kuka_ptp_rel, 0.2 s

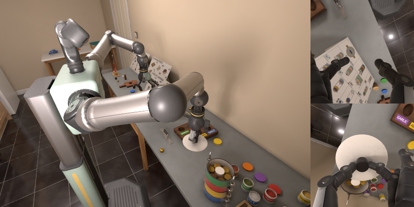R joints 120 42 -122 105 -73 18 111, 525 -255 1058, 0 1 -100, 78 63 0, 20, tips 0 -20 144, 23 80 145, 0 18 146, -23 78 145. L joints 130 60 -123 130 -79 15 134, 411 298 1074, 0 0 -100, -93 37 0, 53, tips 0 36 145, 23 -101 131, 0 -35 146, -23 -103 129. Torso joints 798. Base. Camera 210 -784 1665, 20 81 -55, 96 -28 -7

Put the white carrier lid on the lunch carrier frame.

R: PTP_REL {A1 3.58, A2 1.25, A3 -3.16, A4 -5.32, A5 -1.62, A6 3.39, A7 -7.65}
R: GRIP(5.5)
R: SET_thumb({thumb_x 0.0, thumb_y 0.0, thumb_z 1.9})
R: SET_index({index_x 0.0, index_y 0.1, index_z -1.1})
R: SET_middle({middle_x 0.0, middle_y -0.6, middle_z -1.0})
L: PTP_REL {A1 0.10, A2 -0.07, A3 0.07, A4 -0.07, A5 -0.08, A6 0.17, A7 -0.01}
L: GRIP(52.6)
SET_torso({t1 -1.1})
